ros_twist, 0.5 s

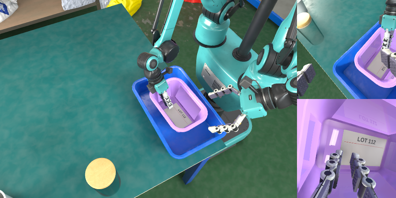R 387 26 45, -23 35 -91, -7 92 38, 17. L 374 240 297, 63 -44 -64, -59 -81 -2, 116. Camera 708 452 921, -24 -47 -85, -89 46 0

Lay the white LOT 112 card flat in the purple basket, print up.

right_twist: {linear: {x: 0.002, y: -0.035, z: 0.171}, angular: {x: 0.08, y: 0.01, z: 0.00}}
right_gripper: {position: 0.030}
left_twist: {linear: {x: 0.000, y: 0.000, z: 0.000}, angular: {x: 0.00, y: 0.00, z: 0.00}}
left_gripper: {position: 0.116}
